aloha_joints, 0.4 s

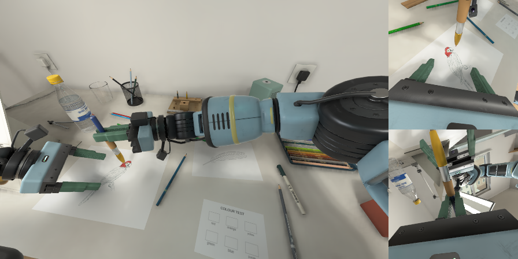R joints 139 -3 -116 80 -129 -41 -127, 451 261 144, -33 94 5, -94 -33 8, 10. L joints 92 102 -65 132 -53 39 -54, 414 306 33, 34 -69 -64, -89 -45 1, 88. Torso joints 207. Base. Camera 258 11 368, 73 9 -68, 12 -99 0
[1.610, 1.776, -1.138, 2.310, -0.920, 0.675, -0.939, 0.80, 2.428, -0.052, -2.018, 1.395, -2.246, -0.710, -2.215, 0.09, 0.207, 0.000, 0.000, 0.000]

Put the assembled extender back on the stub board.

[1.756, 2.002, -1.170, 2.322, -0.684, 0.856, -1.114, 0.80, 2.473, 0.140, -1.996, 1.622, -1.866, -0.468, -1.914, 0.00, 0.206, 0.000, 0.000, 0.000]
